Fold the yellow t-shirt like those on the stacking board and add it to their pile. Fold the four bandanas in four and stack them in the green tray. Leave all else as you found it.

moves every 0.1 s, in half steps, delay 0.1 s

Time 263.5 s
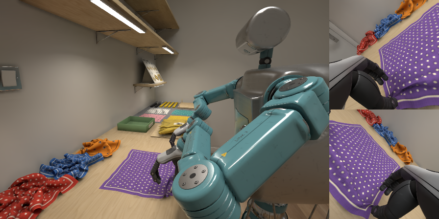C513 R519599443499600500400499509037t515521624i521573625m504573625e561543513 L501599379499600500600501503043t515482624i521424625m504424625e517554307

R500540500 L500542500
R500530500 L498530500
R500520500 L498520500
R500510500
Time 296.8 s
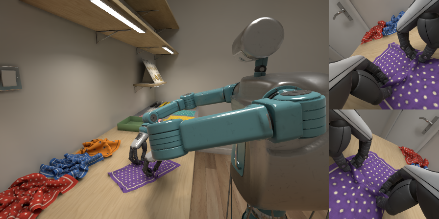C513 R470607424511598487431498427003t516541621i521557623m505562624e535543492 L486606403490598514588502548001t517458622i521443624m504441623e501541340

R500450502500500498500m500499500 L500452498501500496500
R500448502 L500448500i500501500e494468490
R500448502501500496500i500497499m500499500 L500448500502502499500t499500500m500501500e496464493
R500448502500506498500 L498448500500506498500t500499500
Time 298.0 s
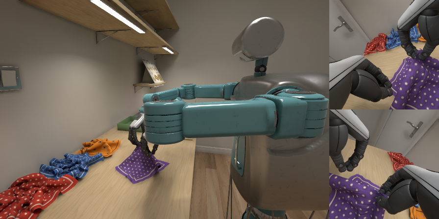C513 R470583425512598486425500434002t516542622i521557624m505560624e535529496 L485583402494599516592499539000t515460625i521447625m504445625e499528333

Lt501493498i499505498m500501499
Rm500498500 Li499504498m500499499
Rt500506498i499494498 Lt500505500i500493500m499491500
Rm500497500 L502500500500498500500t500522501i500482502m500484501
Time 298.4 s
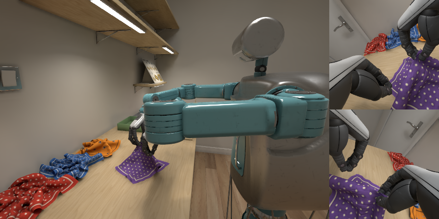C513 R470583425512598486425500434001t516542622i521556624m505560624e535529496 L485583402494598516592499539000t515457624i521448625m504447625e499528333

L504502501500496500500t501527501i501474501m500480501
Rt500507498 L503502503501494502500t500524500i500480500m500480500
L503502503501494502500i500488498
Ri500493498m500498499 L505502503501492502500i500495499
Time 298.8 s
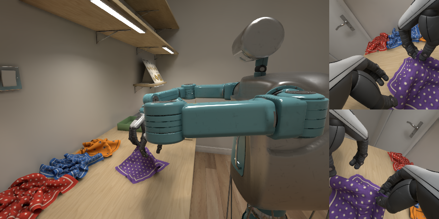C513 R470583425512598486425500434001t516542623i521556624m505559625e535529496 L486583403492598517591500542045t515483625i521423626m504424625e499529334

L505502503501492502500e499496512
Rt500508497m500497499 L503502503501492502500
L503502503501492502500e499486512
L505502503501492502500
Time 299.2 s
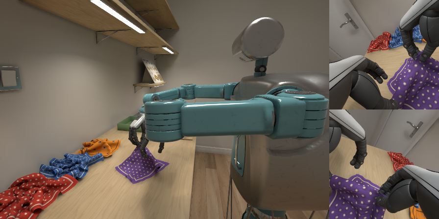C513 R470583425512598486425500434001t516542623i521556625m505559625e535530496 L486584403490598517588501547052t515487624i521420626m504420625e499528337

L505500503501492502500
L506502501500492500500
L503502503500492502500
L503502503501494502500
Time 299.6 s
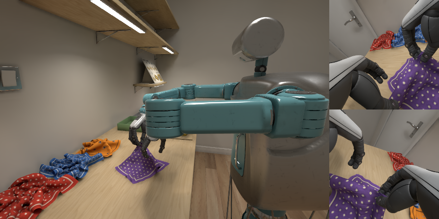C513 R470583425512598486425500434001t516542623i521556625m504558625e535529496 L487584404488598517585501552052t515487624i521420626m504420625e499528339

L503502503501494502500
L504502501
L503502503500496500500
L501502502e501496506
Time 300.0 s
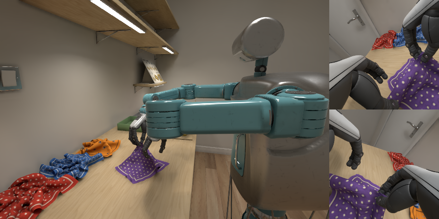C513 R470583425512598486425500434001t516542623i521556625m504558625e535529496 L488584404486597517583502555052t515487624i521420626m504420625e499529341

L500506502e501496504
L498510501
L497518503
L497522503
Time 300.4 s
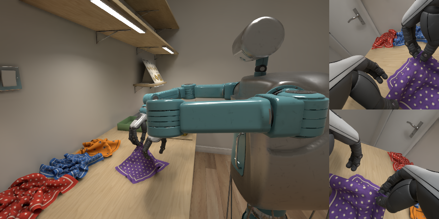C513 R470583425512598486425500434001t516542623i521556625m504558625e535529496 L488586405486597517583502556052t515487624i521420626m504420625e499528342

L497524503
L495524503
L495524503
L497524505
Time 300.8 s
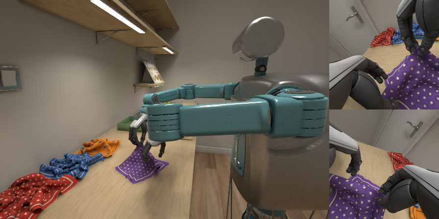C513 R470583425512598486425500434001t516542623i521556625m504558625e535529496 L487591406486597517583502556052t515487624i521420626m504420625e499531343

L497524505
L497522503
L498516501
L500510502
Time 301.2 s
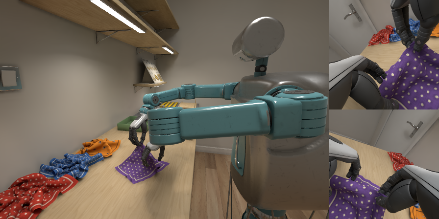C513 R470583425512598486425500434001t516542623i521556625m504558625e535529496 L486596406486598517583502556052t515487624i521420626m504420625e500534344

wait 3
Lt500497500
Lt501493500i500503500m500501500
Lt500497500i500501500
Lt500496500i500505500m500505500
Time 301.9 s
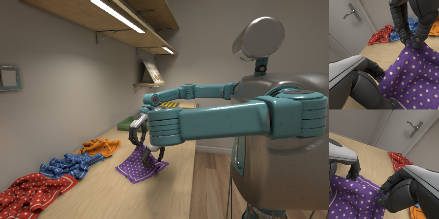C513 R470583425512598486425500434001t516542623i521556625m504558625e535529496 L486596407486597517583502556049t515484624i521420626m504420625e500535344

Li500504500
Lt500501500i500501500m500501500
Lt500495499i500503499m500501500
Lt500499500i500501500
Lt500496500i500505500m500505500
hold
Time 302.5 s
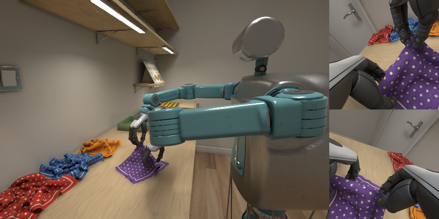C513 R470583425512598486425500434001t516542623i521556625m504558625e535529496 L486596407486597517583502556039t515479624i521426625m504424625e500535344

Lt500497500i500502500m500501500
Lt499500500i500501500m500501500
Lt499500500m500501500
Lt500497500i500503500
Lt500499500i500501500
Lt500499500i500501500
Lt501494499i500504499m500502500
